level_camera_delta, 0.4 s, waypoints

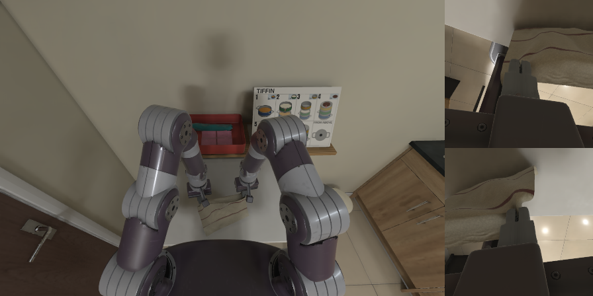R 104 738 371, 0 100 3, 98 0 19, 2. L -97 718 327, -2 100 -5, 98 3 20, 1. Base. Head 0 48. Camera 1009, 0 74 67, 100 0 0

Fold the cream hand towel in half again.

R499500504501499500498 L499500503501499499499 B500500500
